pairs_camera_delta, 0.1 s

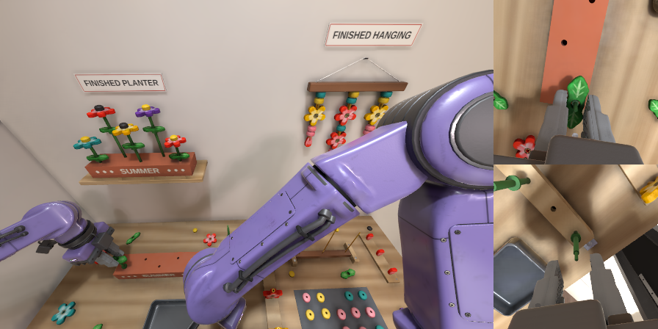R -53 345 377, 0 80 60, 88 28 -38, 30. L -404 286 503, 18 78 60, 4 61 -79, 19. Base. Camera 642, 0 -80 -60

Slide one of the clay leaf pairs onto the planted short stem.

R: position x=+1 y=+13 z=+11 | L: position x=+0 y=+10 z=+8 grip=-19 | base forward=+0 left=+0 turn_left=+0.0
